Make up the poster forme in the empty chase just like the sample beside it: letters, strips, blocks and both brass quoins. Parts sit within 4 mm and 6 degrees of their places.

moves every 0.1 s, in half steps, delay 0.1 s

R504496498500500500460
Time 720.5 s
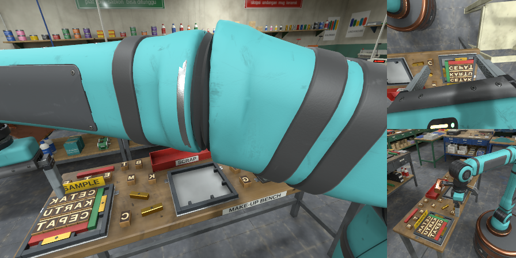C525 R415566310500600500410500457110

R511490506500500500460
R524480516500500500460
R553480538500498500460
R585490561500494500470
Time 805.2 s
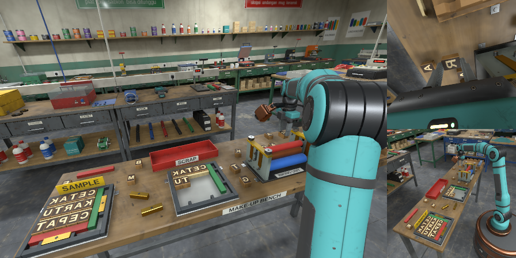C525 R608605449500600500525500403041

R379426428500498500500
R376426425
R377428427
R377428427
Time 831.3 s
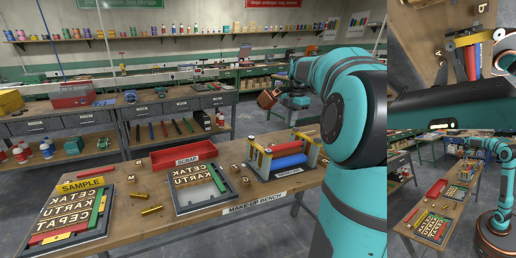C525 R610584431499600499528499404018

R621528593
R614548592
R609564595
R606566598
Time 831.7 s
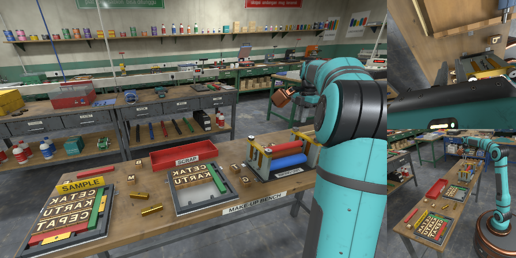C525 R631591448499600499529500404018

R602568600
R597566598
R582566584
R562562567
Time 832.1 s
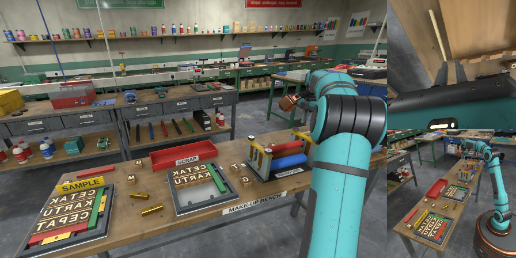C525 R649604466499600499529500404018

R535558540
R515548515
R503530501
hold
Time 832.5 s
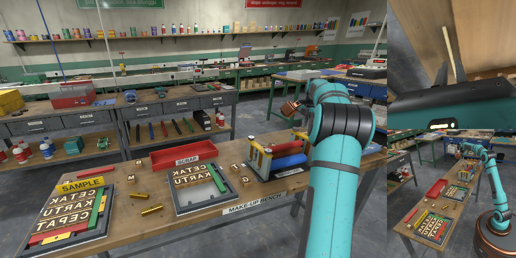C525 R654614472499600499529500404018

hold
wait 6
R501514497
R502530499
R502534499
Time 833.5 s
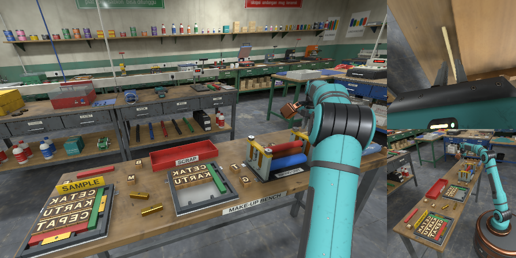C525 R654616472500600500529500404018

R501524497
hold
hold
R499496498
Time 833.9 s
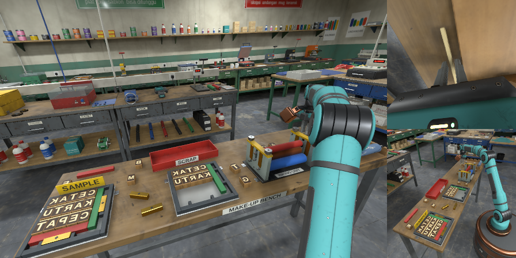C525 R654621472500600500529500404018

R499496498500500500482
hold
hold
hold
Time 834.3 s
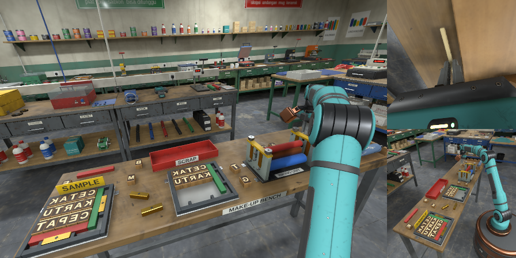C525 R654621472500600500529500404007

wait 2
R497472497
R493446494
R478420479
R456414460
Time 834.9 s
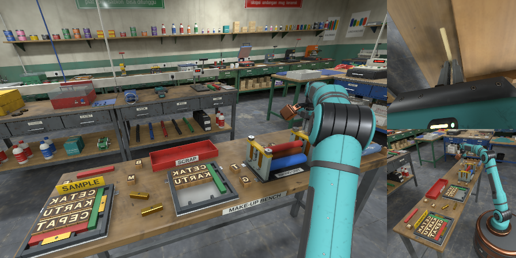C525 R653614471499600499529500404007

R426410436
R404416420
R391420410
R389422409
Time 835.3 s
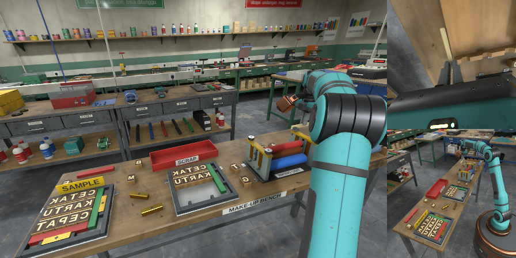C525 R637598458500600500529500404007

R389422409
R387424411
R386430412
R384440413
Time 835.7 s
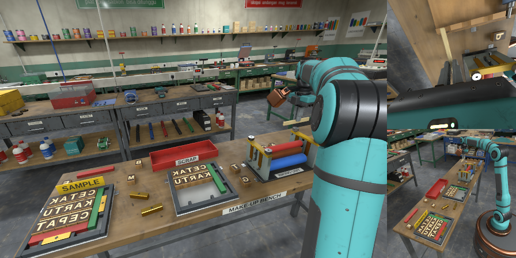C525 R617585442500600500529500404007

R379460411
R371480410
R367494409
R365498410
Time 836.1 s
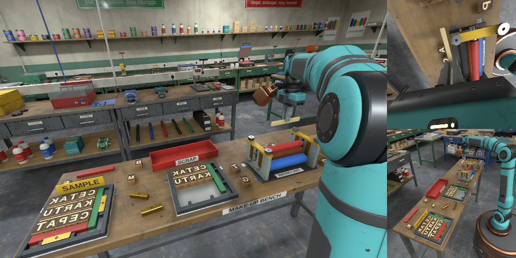C525 R594580426500600500529500404007

R365498410
R364496413
R362496414
R361498416
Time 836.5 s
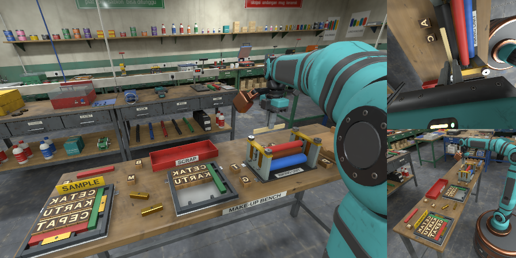C525 R570580410500600500529500404007

R360506419
R359514422
R360524423
R362532427
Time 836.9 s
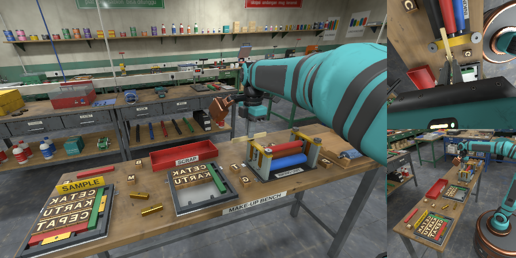C525 R544583396501600500529500404007

R366550432
R370566436
R373578439
R377582442
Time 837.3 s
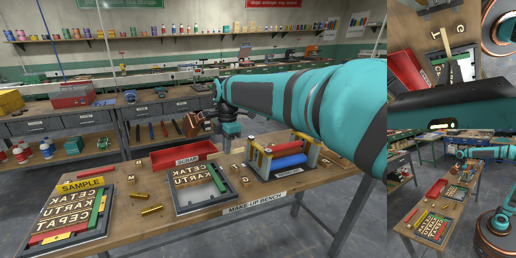C525 R520594383501600500529500404007

R380580445
R389574450
R413560461
R441546475
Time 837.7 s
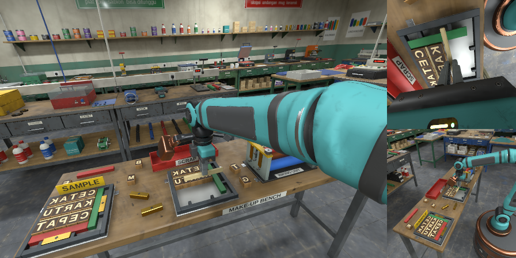C525 R501608374501600500529500404007

R471526489
hold
hold
R500498500
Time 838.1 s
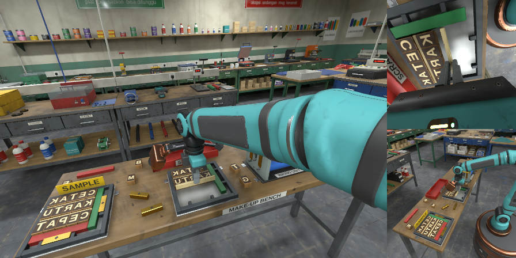C525 R497612373500600500529500404007

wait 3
R502498499
R503500501
hold
hold
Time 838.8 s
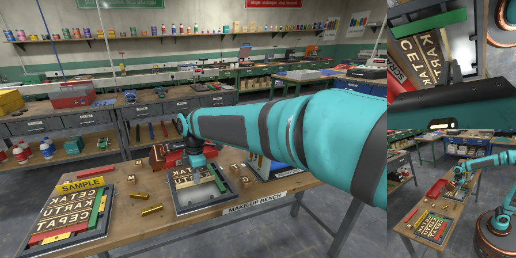C525 R497612373500600500529500404007

hold
R501512497
R501526497
R499536498
R500532500
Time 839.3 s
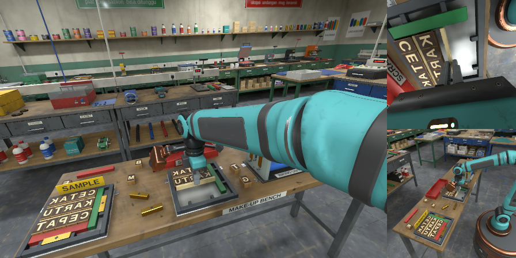C525 R497615373500600499529500404007

R500520500
R502508499
hold
hold
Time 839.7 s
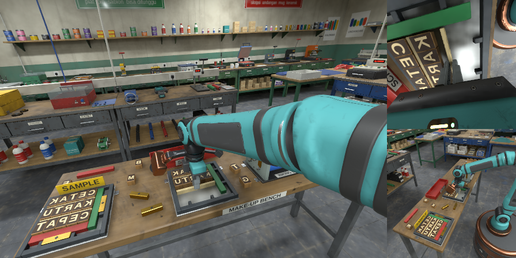C525 R497619373500600500529500404007

R499498498
hold
hold
R502498499500502500510
R502498499500502500506
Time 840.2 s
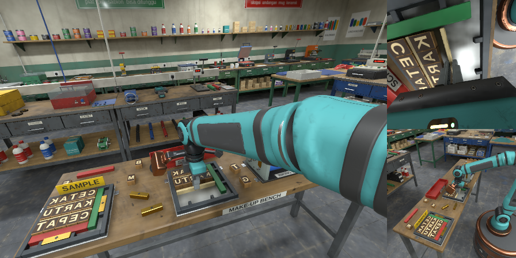C525 R497619373500600500529500404007

hold
hold
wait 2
R502474499
R505452502
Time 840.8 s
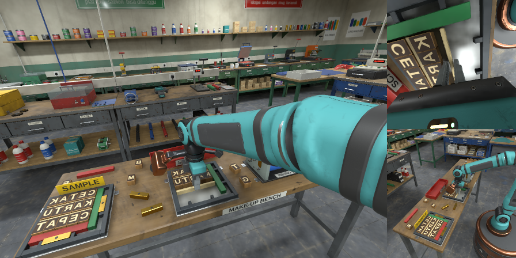C525 R497619373500600499528500404013

R523440512500498500500
R546446526500496500500
R577458547500492500500
R607470565500488500539
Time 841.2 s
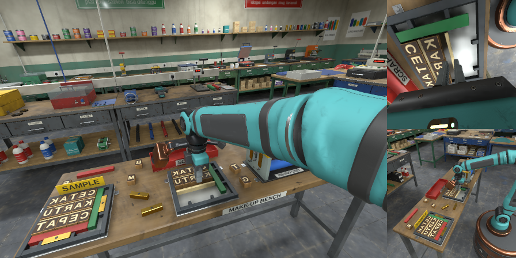C525 R502609377499600500529500404013

R625486577499486498500
R630500579501484497500
R625514577501486497500
R615524568501488497500
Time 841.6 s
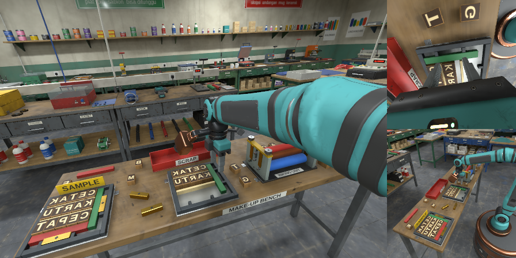C525 R524607390499600499538500408052

R586530552
R556530534
R526520515502498499500
R511508504
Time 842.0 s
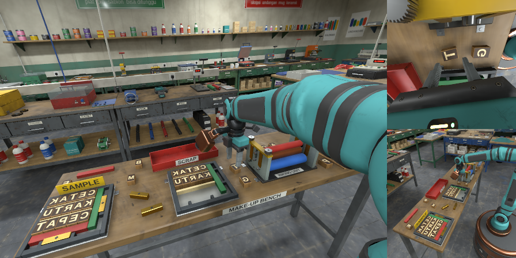C525 R538613400500600499542499409052

hold
R499498498
hold
hold
hold
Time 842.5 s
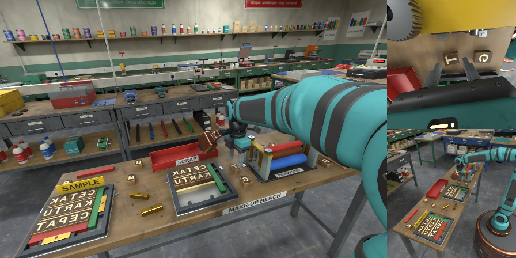C525 R539613400500600500542500409052

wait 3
R499514498
R499530498
R499534498
R499524498
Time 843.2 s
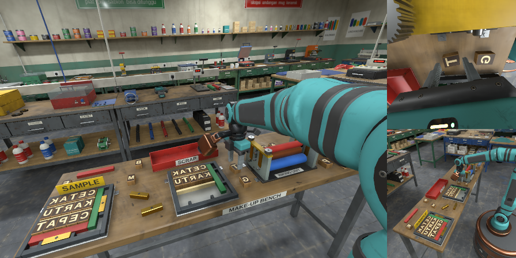C525 R539618400500600500542500409052

hold
R499502498
hold
R501498497500500500483
hold
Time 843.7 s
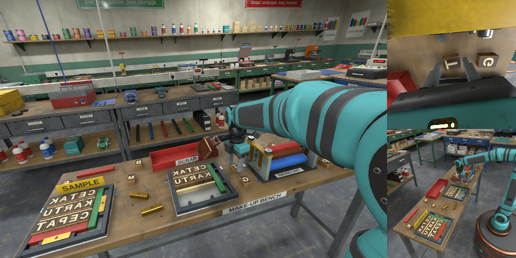C525 R539619400500600500542500409052

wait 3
R499498498500500500492
hold
hold
R499476498
R497456497
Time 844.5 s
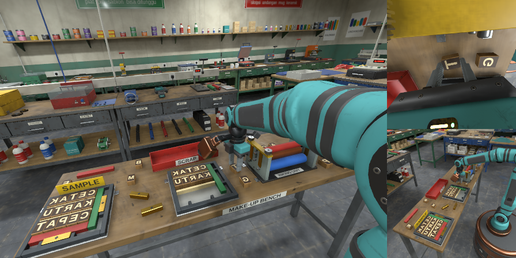C525 R539619400500600499542500409041

R490436491
R476436480
R448442461500502500500
R421454443500506500500
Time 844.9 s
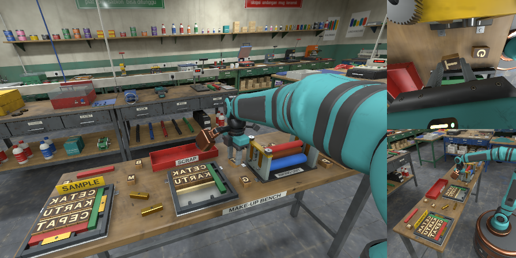C525 R535608397500600500542500409041

R396464427500508500500
R387472420500510500500
R384482418500512500500
R381492416499512503500
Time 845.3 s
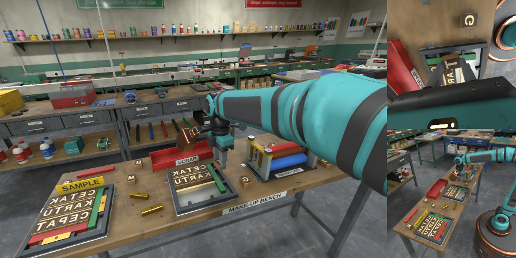C525 R515602384501600500536500407041

R381504416499512503500
R384514418499510503500
R392522422499508503500
R405526432499506503500
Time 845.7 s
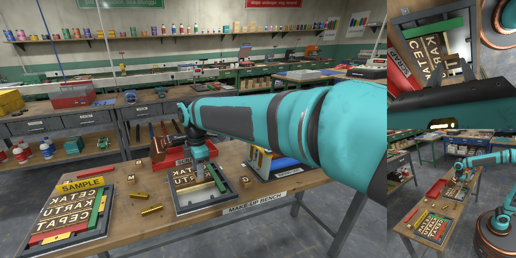C525 R494604369501600500530500405041

R433532451
R459534470
R481524486
hold
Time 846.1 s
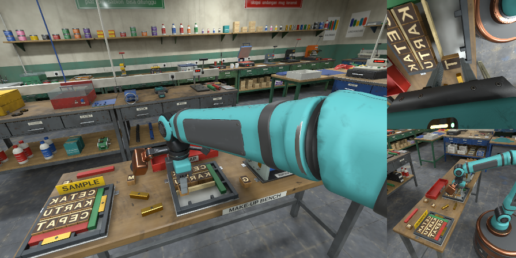C525 R485610362500600499529499404041

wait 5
R502498499
hold
hold
R501514497
R501528497
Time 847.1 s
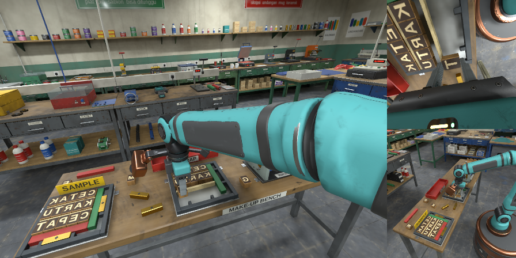C525 R484610362500600499529499404041

R500534500
R498526505
R495514513
R492506521
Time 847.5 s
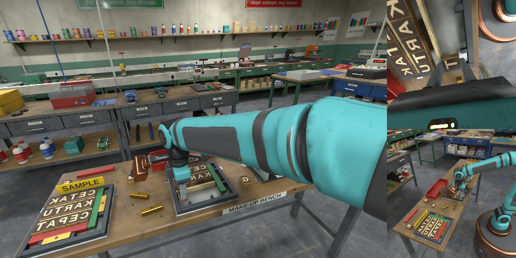C525 R484616363500600499529499404041

R491500524
R493498518
hold
hold
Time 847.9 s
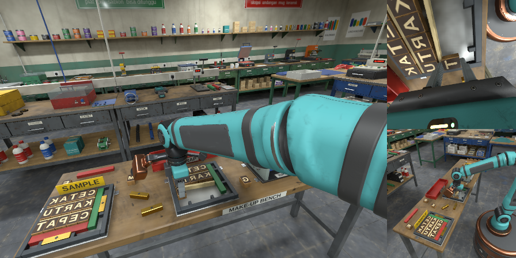C525 R482617367500600499529499404041

hold
R502498499502500499510
R502498499502500499506
hold
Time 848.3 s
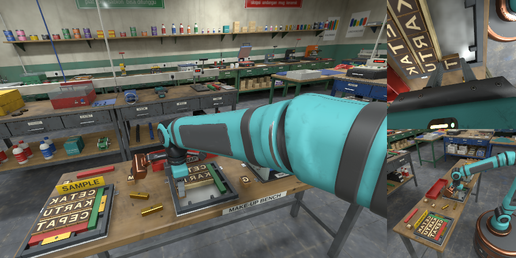C525 R483616367500600500529500404051

hold
hold
hold
R494482501
R481466506
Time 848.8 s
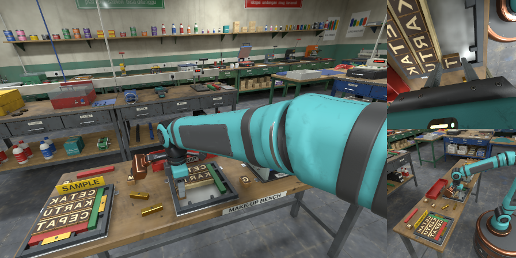C525 R482616367500600500529500404047

R451458519
R421462530
R394468542
R377472549498500501485
